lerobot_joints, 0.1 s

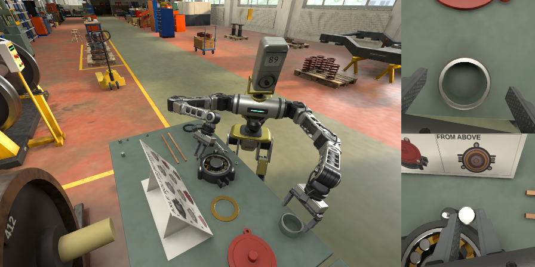R joints 100 63 -90 128 -112 97 94, 428 -281 129, 43 -27 -86, -52 -85 1, 21. L joints 87 21 -72 44 -94 84 -34, 643 169 94, 17 -26 -95, -83 -55 0, 103. Torso joints 356. Base. Camera 1127 -95 774, -79 -19 -58, -24 97 0
{"right_j1.pos": 99.7, "right_j2.pos": 63.0, "right_j3.pos": -89.9, "right_j4.pos": 128.3, "right_j5.pos": -111.9, "right_j6.pos": 97.3, "right_j7.pos": 93.7, "right_grip.pos": 19, "left_j1.pos": 86.9, "left_j2.pos": 20.9, "left_j3.pos": -72.2, "left_j4.pos": 44.3, "left_j5.pos": -94.1, "left_j6.pos": 84.5, "left_j7.pos": -34.2, "left_grip.pos": 94, "t1.pos": 355.7, "forward.pos": 0.0, "left.pos": 0.0, "turn_left.pos": 0.0}

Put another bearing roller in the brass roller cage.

{"right_j1.pos": 98.4, "right_j2.pos": 51.7, "right_j3.pos": -89.1, "right_j4.pos": 125.0, "right_j5.pos": -111.3, "right_j6.pos": 100.8, "right_j7.pos": 102.7, "right_grip.pos": 16, "left_j1.pos": 86.8, "left_j2.pos": 20.9, "left_j3.pos": -72.2, "left_j4.pos": 44.3, "left_j5.pos": -94.1, "left_j6.pos": 84.5, "left_j7.pos": -34.2, "left_grip.pos": 94, "t1.pos": 355.8, "forward.pos": 0.0, "left.pos": 0.0, "turn_left.pos": 0.0}
